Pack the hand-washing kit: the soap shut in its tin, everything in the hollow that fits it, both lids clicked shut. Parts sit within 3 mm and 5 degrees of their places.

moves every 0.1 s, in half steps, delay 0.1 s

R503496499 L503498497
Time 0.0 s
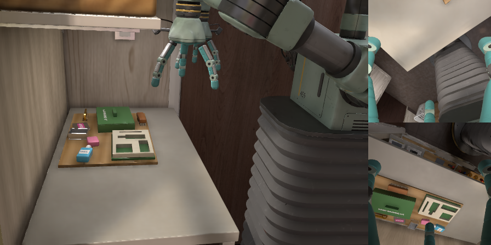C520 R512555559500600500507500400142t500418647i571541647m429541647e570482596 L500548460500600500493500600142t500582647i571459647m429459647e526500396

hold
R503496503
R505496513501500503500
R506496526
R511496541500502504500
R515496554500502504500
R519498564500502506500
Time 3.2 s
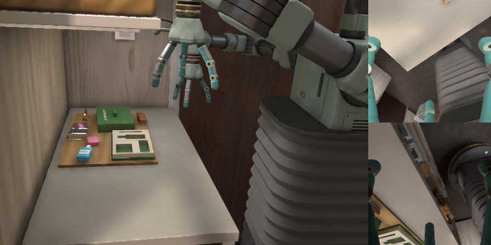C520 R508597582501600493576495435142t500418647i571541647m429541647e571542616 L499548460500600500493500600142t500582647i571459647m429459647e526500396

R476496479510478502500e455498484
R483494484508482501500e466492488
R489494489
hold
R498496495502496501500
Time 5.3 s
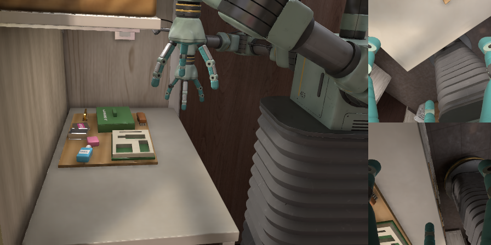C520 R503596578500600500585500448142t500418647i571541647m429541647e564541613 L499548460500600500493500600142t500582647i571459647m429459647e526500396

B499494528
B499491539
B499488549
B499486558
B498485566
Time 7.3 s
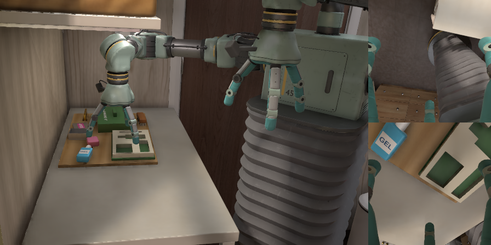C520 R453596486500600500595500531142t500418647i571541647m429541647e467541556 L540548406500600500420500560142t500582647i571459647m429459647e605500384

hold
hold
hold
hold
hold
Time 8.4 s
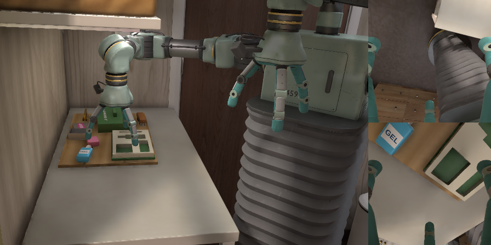C520 R452596484500600500595500532139t500422647i567539647m433539647e465541553 L541548406500600500419500558142t500582647i571459647m429459647e607500384

R441514575t500509499i491495499m509495499
R426524591499494502500t500506500i491495500m509495500
R419532601499494502500t500505500i490495500m510495500
R423538598499494502500t500506500i490494500m510494500
R428538590499494502500t500507500i490494500m510494500
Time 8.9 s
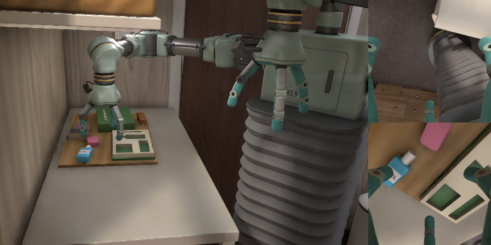C520 R440601498500600500593500535107t500435647i552530647m448530647e468540562 L541548406500600500419500558142t500582647i571459647m429459647e607500384

R444534572t500508500i490494500m510494500
R457528556t500508500i490494500m510494500
R475518535502498501500t500508500i490494500m510494500
Rt500508500i490494500m510494500
Rt500509500i495498500m505498500
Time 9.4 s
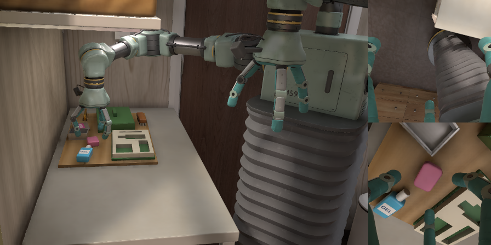C520 R430607510500600500593500538076t500447647i537521647m463521647e471540568 L541548406500600500419500558142t500582647i571459647m429459647e608500384

Rt500511500i495497500m505497500
Rt500512500
Rt500502500i495497499m505497499
Rt500510497i485491495m515491495
Rt500502499i498499499m502499499
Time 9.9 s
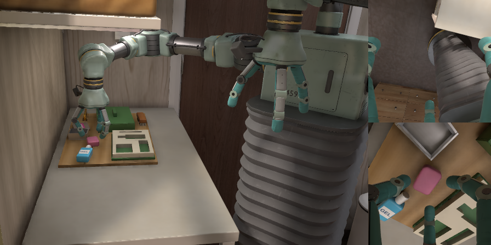C520 R430607511500600500593500538057t500460647i530517646m470517646e471540568 L541548406500600500419500558142t500582647i571459647m429459647e608500384

Rt500510498i492496498m508496498
R501498503t500500501i507504502m493504502
R500502504
R500512504i507504502m493504502
R501522503
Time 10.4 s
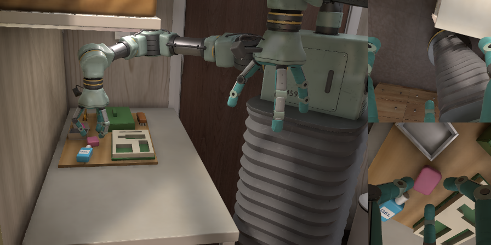C520 R430608511500600500593500538051t500465646i528516646m472516646e471540568 L541548406500600500419500558142t500582647i571459647m429459647e608500384

R502526501
R503522499t500503500i496498500m504498500
R504514502t500504501
R502506501i496497500m504497500
R504502502t500504500i496497500m504497500
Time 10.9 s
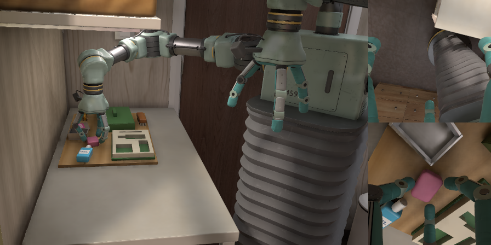C520 R430612511500600500593500538047t500468647i527516647m473516647e471541567 L541548406500600500419500558142t500582647i571459647m429459647e608500384

Rt500506500i496497500m504497500
Rt500502500i499499500m501499500
Rt500505498i495497498m505497498
Ri494497498m506497498
hold
R502496501i495497498m505497498
R503490499
R502480501498502499500
R499460502497514501500
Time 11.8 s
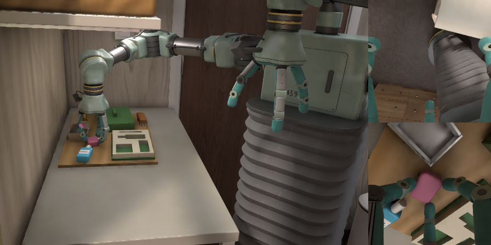C520 R430612511500600500593500538043t500470646i525515646m475515646e471541567 L541548406500600500419500558142t500582647i571459647m429459647e607500384

R495444507499526502500
R489440511499546502500
R484448513500564500500
R479460515500578500500
R476472516500588500500
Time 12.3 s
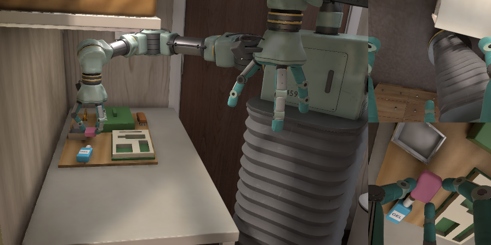C520 R428604512499600500599501516043t500470646i525515646m475515646e472539568 L541548406500600500419500558142t500582647i571459647m429459647e608500384

R475480518500592500500
R475484518500594500500
R475490520500594500500
R475492520500594500500
R475496520500594500500
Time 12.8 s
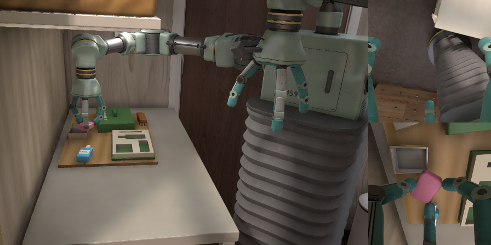C520 R422601515500600500591500458043t500470646i525515646m475515646e471539568 L541548406500600500419500558142t500582647i571459647m429459647e608500384

R475498520500594500500
R475502518500594500500
R475504518500592500500
R476508516500586500500
R479508515499578502500
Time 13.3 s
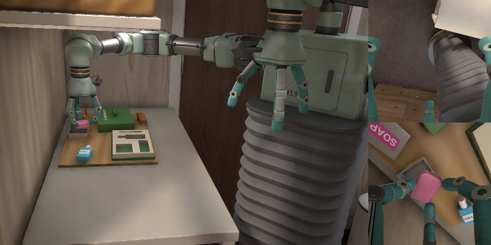C520 R417601519500600500552500414043t500470646i525515646m475515646e470540566 L541548406500600500419500558142t500582647i571459647m429459647e608500384

R484508513499564502500
R489506511499550502500
R495504507500532500500
Ri496496498
hold
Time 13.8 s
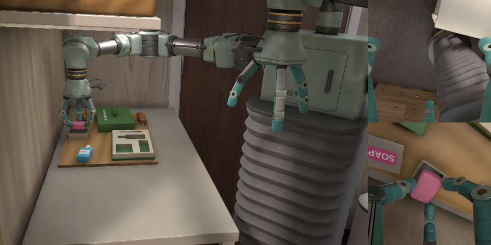C520 R414603521500600500518500402043t500470646i525515646m475515646e470541565 L541548406500600500419500558142t500582647i571459647m429459647e608500384

R502496501
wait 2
R500500500498504499500
R499504502496506498500
R499508502
R499512502498504499500
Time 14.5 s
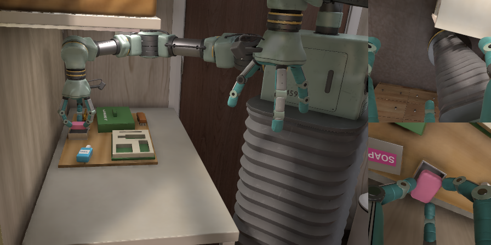C520 R414604521500600500514500401043t500470646i526514646m475515646e470541565 L541548406500600500419500558142t500582647i571459647m429459647e608500384

R502514501
R503516499m504496499
R504516500
R504514500
hold
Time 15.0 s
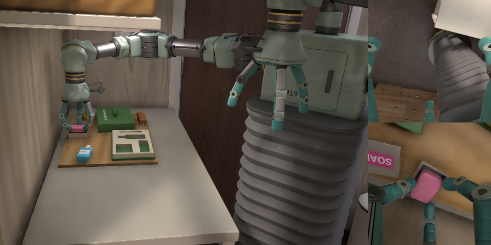C520 R413607521501600499513499401043t500470646i526514646m475514647e469542564 L541548406500600500419500558142t500582647i571459647m429459647e608500384

R504504502t500503499i496498499m503497498
Rt500501500i499499500m501499500
Rt500499500i501500500m499501500
Rt500498500i502501500m498501500
hold
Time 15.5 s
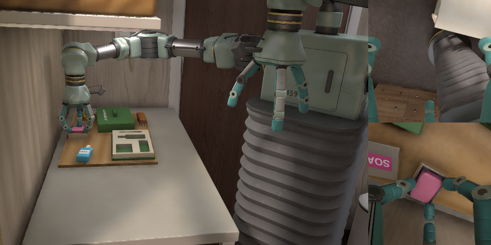C520 R413609521501600499513499401045t500468647i526515646m474515647e470542564 L541548406500600500419500558142t500582647i571459647m429459647e608500384

Rt500499500m498501500
hold
Rm499501500
R503494499i501501500
R503486499
R503478499
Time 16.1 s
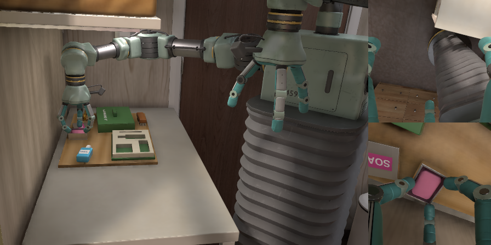C520 R413608521501600499513499401049t500467647i528516646m472516647e470542564 L541548406500600500419500558142t500582647i571459647m429459647e608500384

hold
R504484502
hold
hold
hold
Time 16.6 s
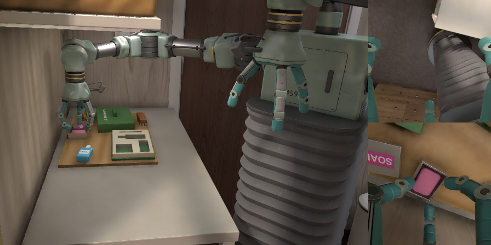C520 R413606521501600499513499401049t500467647i528516646m472516647e470542564 L541548406500600500419500558142t500582647i571459647m429459647e608500384

hold
R507496516t500505500i496498500m504498500
R510494534
R506498559502500501500t500505500m504498500
R501500576t500501500i499499500m501500500
R494504573504500502500t500504499i496497499m505497499
R490508561t500502500i498499500m502499500
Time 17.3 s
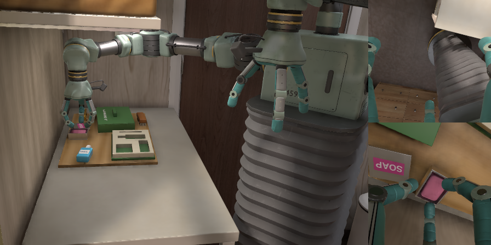C520 R414606527500600499513499401040t500472647i525514646m476514647e471540568 L541548406500600500419500558142t500582647i571459647m429459647e608500384

R491516537t500503499i497498499m504498499
R493522521500502500500t500500501i500500501m500500501
R498524510t500499500m499500500
R501522503
R503514499
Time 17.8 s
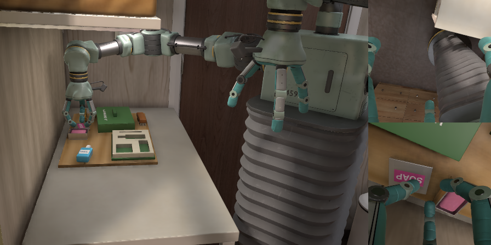C520 R412609535500600500512500401035t500475647i523513647m478513647e473540570 L541548406500600500419500558142t500582647i571459647m429459647e608500384

R505506493
R505500487
R506498481
R507496479
R506496481
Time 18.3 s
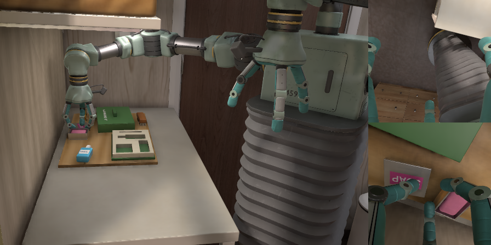C520 R412612534500600500512500401036t500474646i523513647m477513646e472540569 L541548406500600500419500558142t500582647i571459647m429459647e608500384

hold
hold
hold
hold
R503492503
R501486507
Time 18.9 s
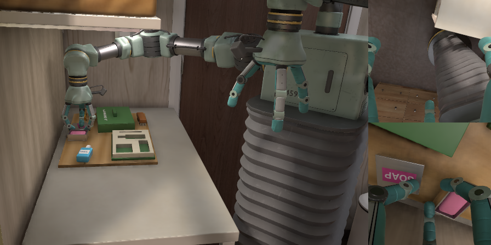C520 R412612532500600500512500401036t500474646i523513647m477513646e472541569 L541548406500600500419500558142t500582647i571459647m429459647e608500384

R501476507
R503468508
R507468509499512502500
R511472515500524500500t500495500i504503499m496503500
R512476524500544500500t500487500i511507499m489507500
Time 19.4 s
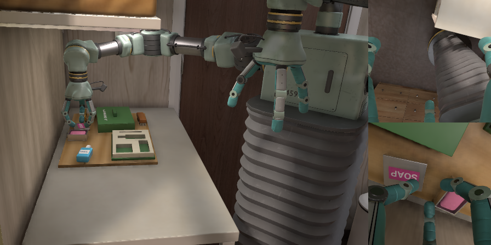C520 R412608533500600500510500400037t500474646i523513647m477513646e472540570 L541548406500600500419500558142t500582647i571459647m429459647e608500384

R512482533500558500500t500484500i514508500m486509500
R507490540500570500500
R501500539500576500500
R491510537500576500500i503502500
R484516533502570501500
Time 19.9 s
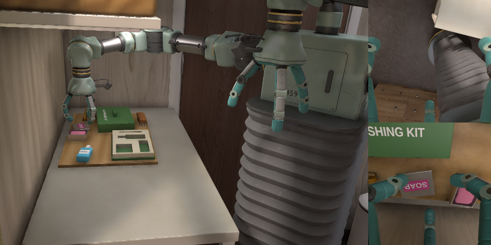C520 R413606539500600500472500404069t500457646i537521647m463522646e474538573 L541548406500600500419500558142t500582647i571459647m429459647e608500384

R483518525500558500500
R484516517500544500500
R490508513
R497504507500514500500
hold
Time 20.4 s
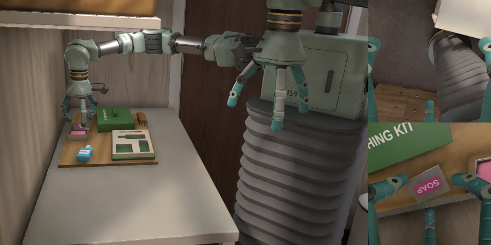C520 R410609543500600500442500418070t500457646i538522647m463522646e474539572 L541548406500600500419500558142t500582647i571459647m429459647e608500384

hold
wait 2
R502504501
R502512501501500503500
R502522501
R502524501
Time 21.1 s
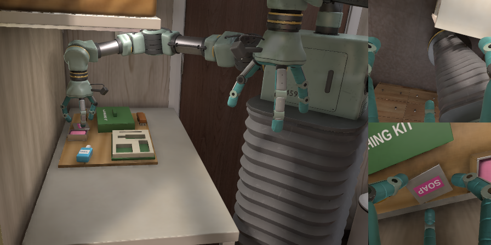C520 R410610543500600500441500419071t500457646i538522647m463522646e473539572 L541548406500600500419500558142t500582647i571459647m429459647e608500384

R502522501
R502516501t500504500i496498500m503498500
Rt500505500m504497500
R504504502i496497500
R504500500t500505500i496497500m504497500
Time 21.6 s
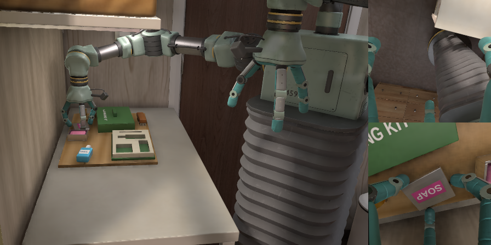C520 R409615543500600501441500419066t500460646i536521647m465521646e473540571 L541548406500600500419500558142t500582647i571459647m429459647e608500384

Rt500499500i496497500m500500501
Rt500501500i498499500m501499500
Rt500504499i495497498m506496498
Rt500506499i493496498m508495498
Rt500506499
R502496501t500506499
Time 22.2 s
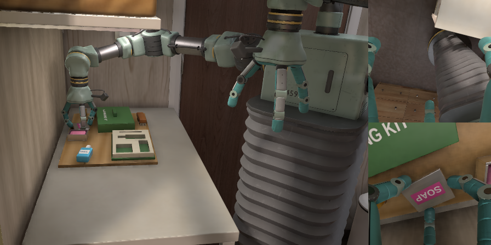C520 R409615543500600500441500419059t500462646i532518646m467519646e473540571 L541548406500600500419500558142t500582647i571459647m429459647e608500384

R502490501
R504480500500498500500
R509464495500490500500
R515448489499480502500
R525436476497460503500
R537434463497442503500
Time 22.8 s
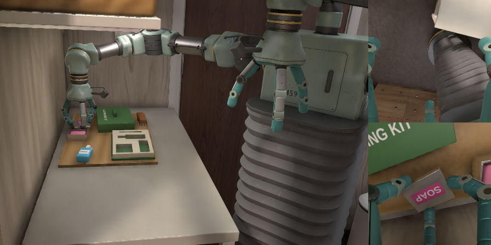C520 R410612543500600500444500417059t500462646i531518646m467519646e474539572 L541548406500600500419500558142t500582647i571459647m429459647e608500384

R541442452496426505500
R542456446498416506500
R535470441498412506500
R525482439498410506500
R516492435497410507500
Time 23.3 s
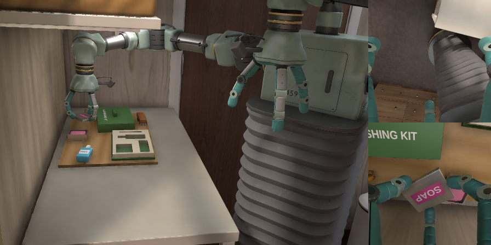C520 R416602534497600498485497401059t500462646i531518646m467519646e476536576 L541548406500600500419500558142t500582647i571459647m429459647e608500384

R508500434497410507500
R500506437499416508500
R494508441499424508500
R492510451500438506500
R493510465500452506500
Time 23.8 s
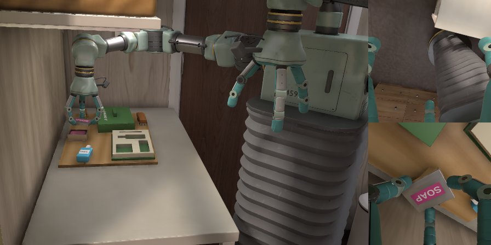C520 R417602522495600494543497410059t500462646i531518646m467519646e473539571 L541548406500600500419500558142t500582647i571459647m429459647e608500384

R497506477498470504500
hold
R502498496499494502500
hold
hold
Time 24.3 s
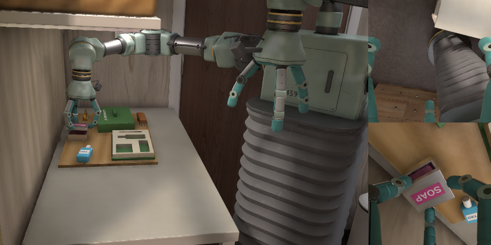C520 R416604518494600493558497419059t500462646i531518646m467519646e472540569 L541548406500600500419500558142t500582647i571459647m429459647e608500384

R501500509501498503500
R499504517
R500510522m506494499
R501514520
R502516512
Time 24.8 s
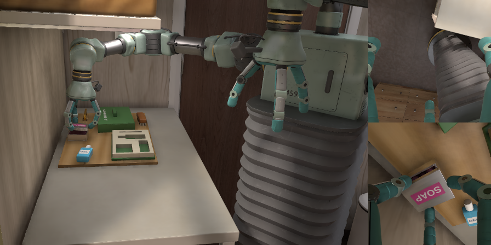C520 R415605520493600493559498419059t500462646i531518646m467519646e473539570 L541548406500600500419500558142t500582647i571459647m429459647e608500384

R501516507
R501514503
R502510501
R501506498
R500502496
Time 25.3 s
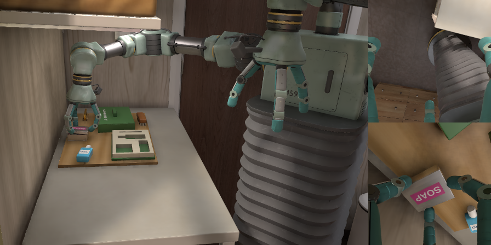C520 R415608521493600493559499419059t500462646i531518646m466519647e473540570 L541548406500600500419500558142t500582647i571459647m429459647e608500384

hold
R500498496
R500500496505500498500
R500504496509500495500
R502506496512500492500
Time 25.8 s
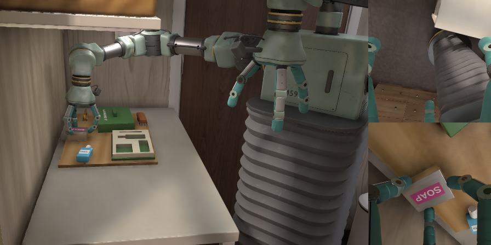C520 R414609520493600494559499419059t500462646i531518646m466519647e472540570 L541548406500600500419500558142t500582647i571459647m429459647e608500384

R502506496514500493500
hold
hold
R504498502503500499500
hold
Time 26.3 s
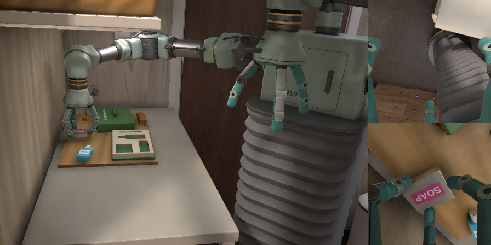C520 R414610520497600500559502419059t500462646i531518646m466519647e470543565 L541548406500600500419500558142t500582647i571459647m429459647e608500384

Rt500506498i496497499m507496498
hold
Rt500505499i497498500m506497499
Rt500501500i499499500m502499500
Rt500499500i501500500m499500500
Rt500498500i502501500m498501500
Rt500498500m497501500
hold
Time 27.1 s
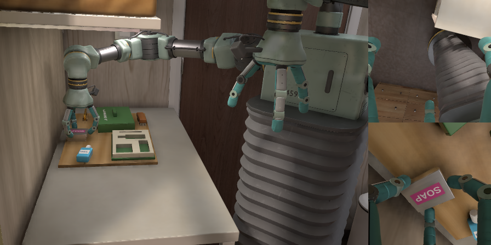C520 R414610520498600501559502419062t500460646i533519646m465520647e470543565 L541548406500600500419500558142t500582647i571459647m429459647e608500384

R504492502t500497500i503502500m498501500
R504472500499500497500i503502500
R502454501500500496500t500504500i497498500m504498500
R498456499t500512500i490494500m511494500
R494472500
Rt500511500i491495500m511494500
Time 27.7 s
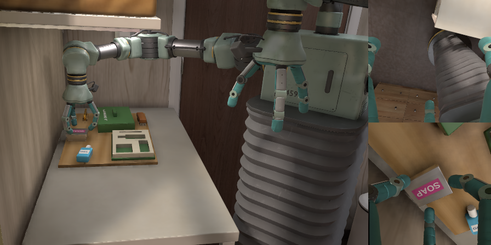C520 R414606520499600500559501419059t500463646i532518646m467519647e470542564 L541548406500600500419500558142t500582647i571459647m429459647e608500384

R498498499t500503499i497498499m504498498
R500502500t500502500i498499500m502499500
R502504501t500501500i498499500m502499500
R504506502t500505499i494497498m506496498
R504506502t500500501i500500501m501500500
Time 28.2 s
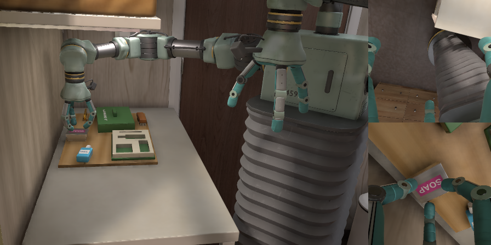C520 R413606520500600501559501419040t500472646i524514646m476514646e469543563 L541548406500600500419500558142t500582647i571459647m429459647e608500384

R504508502t500503499i496498499m504498499
R504510502t500500501i502501502m498501502
R504514500t500503499i497498499m502498499
R503516499t500499501i502501501m498501501
R503516499
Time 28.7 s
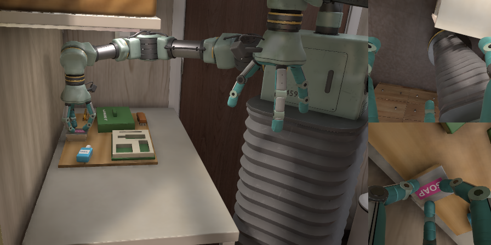C520 R413608520500600501559501419033t500475646i521512646m479512646e469543563 L541548406500600500419500558142t500582647i571459647m429459647e608500384

R502520501
R502526501
R502530501
R502532501t500498501i503502502m497502502
R503534499m497503502
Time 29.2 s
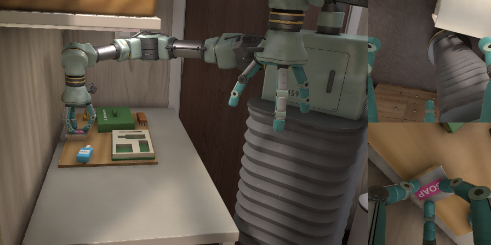C520 R413609520499600500559501419033t500475646i521512645m479512646e469544563 L542547406500600500419500558142t500582647i571459647m429459647e607500384

hold
Rt500497502i503503503
R502524501i504503503m496503503
R502512501m496504503
R502502501i504504503m495504503
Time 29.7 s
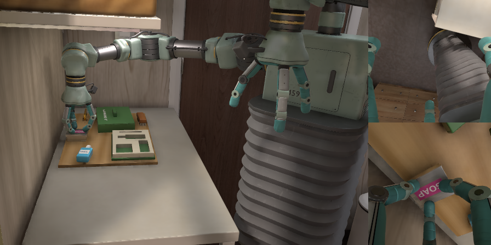C520 R413609520499600500559501419033t500475646i521512645m479512646e469544563 L542548405500600500419500558142t500582647i571459647m429459647e607500384

R504492502
R504486502t500496501i505504503
R504484500t500492501i508506502m491506502
R504484500t500485500i517510501m483510501
Rt500485499i518510499m480511499
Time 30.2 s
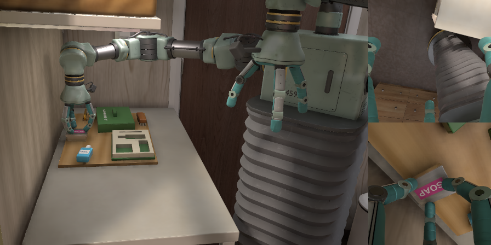C520 R413608520500600501559501419045t500470647i526516648m474516648e469543563 L541548406501600500419500558142t500582647i571459647m429459647e607500384

R504488500i510505498m490505498
Ri503501499m497501499
Rt500499500i499499499m502498499
hold
Ri499499500
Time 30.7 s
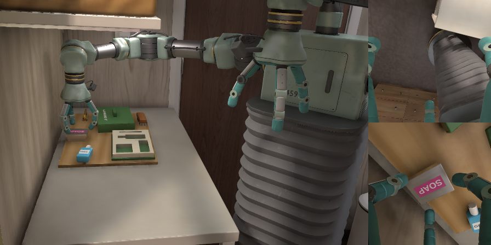C520 R413606520500600501559501419072t500456647i538522647m462522647e469543563 L541548406500600500419500558142t500582647i571459647m429459647e608500384

hold
R504498502
R506508502498500499500
R507520503
R507524503
R506522500t500504500i496498500m504498500
R504514500t500505500i496497500
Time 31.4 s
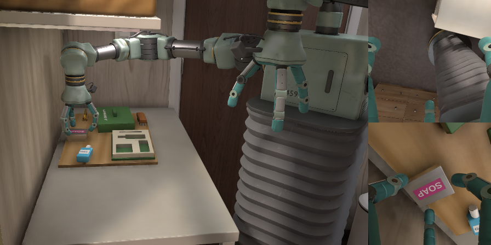C520 R413609520500600500559500419071t500457647i537522647m462522646e469543563 L541548406500600500419500558142t500582647i571459647m429459647e608500384

Rt500505500i496497500m504498500
Rt500505500i495497500m504498500
Rt500501500m504498500
Rt500502499i497499499m502499499
Rt500506498i493496498m506496498
Rt500508498i491495497m508495498
Ri492495498
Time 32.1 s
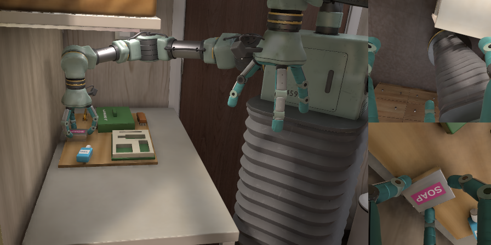C520 R414611520500600500559500419060t500462646i532518646m467520646e469544563 L541548406500600500419500558142t500582647i571459647m429459647e608500384

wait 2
R504488502
R507482499500496500500
R518474492500484500500
R533470483498466499500
R553464472498446499500
